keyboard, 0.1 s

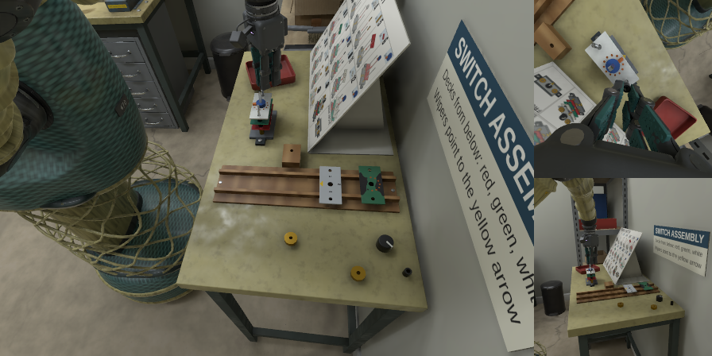R -32 413 605, 0 100 -1, -49 0 87, 11. Camera 521, -7 80 60, 100 8 0

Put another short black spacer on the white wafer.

> f5 x3
